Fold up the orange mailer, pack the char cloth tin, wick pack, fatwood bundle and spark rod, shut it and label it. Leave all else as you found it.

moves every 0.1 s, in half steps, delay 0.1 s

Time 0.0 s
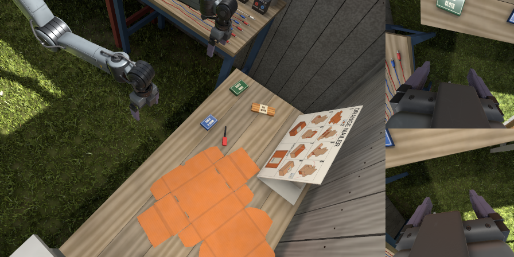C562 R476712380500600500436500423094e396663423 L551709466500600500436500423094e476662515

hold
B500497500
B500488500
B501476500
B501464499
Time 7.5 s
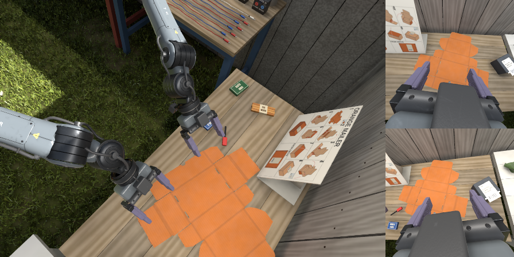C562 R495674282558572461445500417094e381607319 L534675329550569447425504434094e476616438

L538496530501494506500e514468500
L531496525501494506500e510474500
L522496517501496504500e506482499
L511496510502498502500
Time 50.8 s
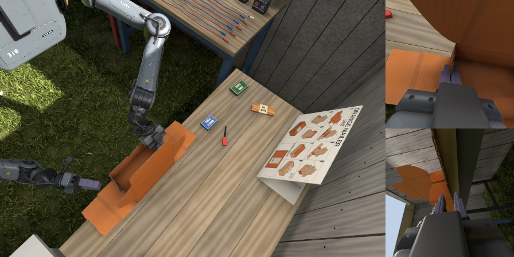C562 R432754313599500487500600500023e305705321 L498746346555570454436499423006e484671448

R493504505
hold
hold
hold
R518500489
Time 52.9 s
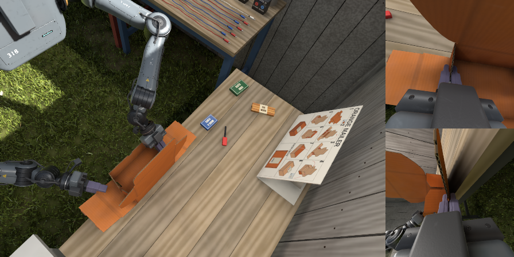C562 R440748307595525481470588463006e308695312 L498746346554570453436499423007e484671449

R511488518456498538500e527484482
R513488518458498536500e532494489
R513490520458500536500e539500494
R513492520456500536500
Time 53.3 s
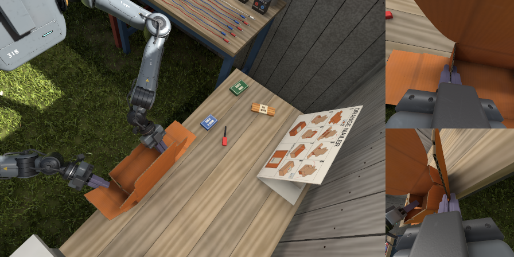C562 R442745310585543470448558438006e313692308 L498746346555570454436499423006e484671449

R511494518463500531510
R503502507497500504504
R493508493534500475512
R482516485548500461500e451492503
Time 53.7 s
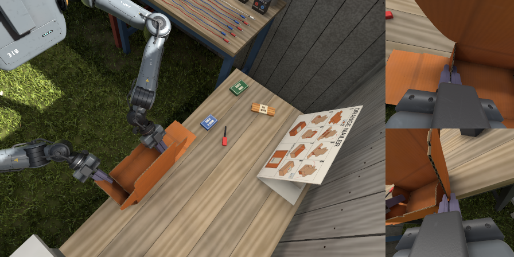C562 R445743313577549460440535428006e319693308 L498746346555570454437499423006e484671448

R479518489549500459511
R466512509537498467500
R448508525525498480490
R433508504521488493500
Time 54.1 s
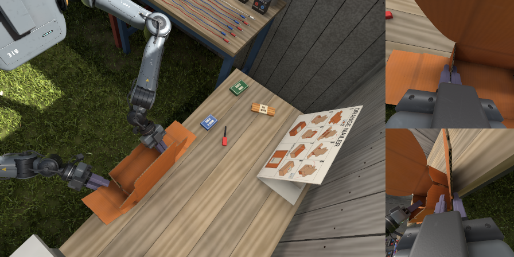C562 R440746311589537475455571446020e309692310 L498746346555570454436499423006e484671449

R428508469522478501488
R437508436516480504500
R450510426509486505500
R473506453506492503500
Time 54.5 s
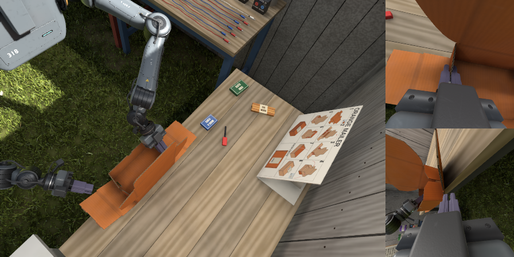C562 R426748305592538491462580453005e297682308 L498746346555570454436499423006e484671449

R488502484
hold
hold
hold
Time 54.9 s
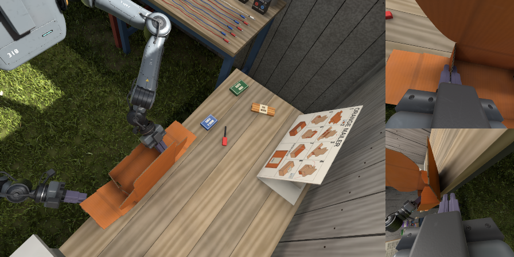C562 R422749299592539496463581454005e295679308 L498746346555570454436499423006e484671449

hold
R500502502
hold
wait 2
R533502469512484504500e539500484
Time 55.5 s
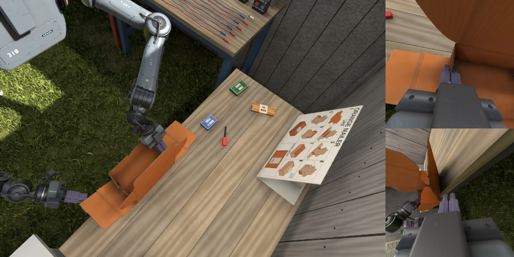C562 R423749299592539495463581454005e295679308 L498746346555570454436499423006e484671449

R568502435523470508500
R580494423527468508500
R568498435525470510511
R549482467517478507500
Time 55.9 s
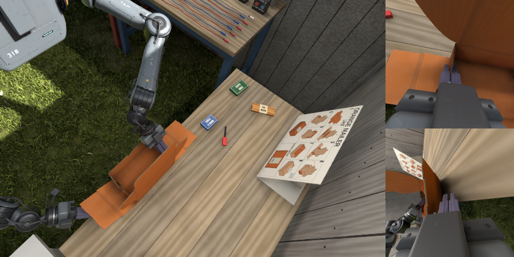C562 R437749286588542521468586460005e311681303 L498746346555570454436499423006e484671449

R533460499508490503530
R516466515
R509482518500502502535
R511490518500500500500
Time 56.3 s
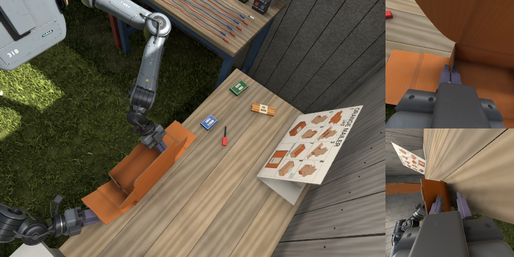C562 R443742285585543529469587463035e323680301 L498746346555570454436499423006e484671449

R513496518500500500521
R522498528
R531496539
R537492548e518502501
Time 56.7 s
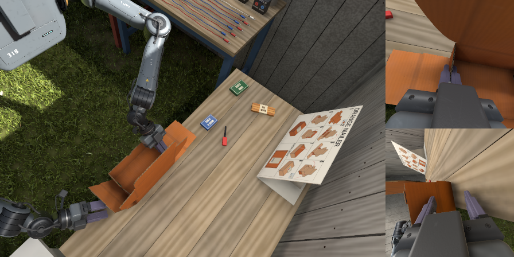C562 R448741290585543529469587463070e323680301 L498746346555570454436499423006e484671449

R540490546500500500495e522500499
R538482542
R535476540498500502493
R533478537493500505500
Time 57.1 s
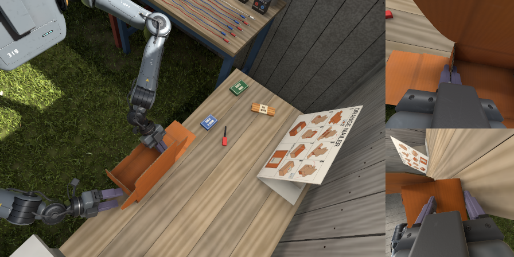C562 R456738298585543529468587463070e328681302 L498746346555570454436499423006e484671449

R531488537486498512495
R525502536479498519500
R519510533472498526500
R509516520465500529500
